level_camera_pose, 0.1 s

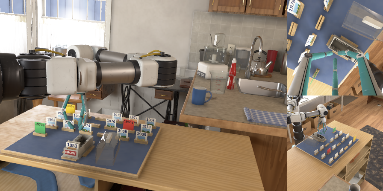R -233 468 1150, -1 100 0, -22 0 -98, 21, tips 0 -17 199, 15 8 200, -15 9 200. Base. Camera 561, 2 27 96, 100 -8 0
R442617538499600500478500402021t500500500i500500500m500500500 B500500500

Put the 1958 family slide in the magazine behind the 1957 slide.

R441617554499600500478500402021i499500500
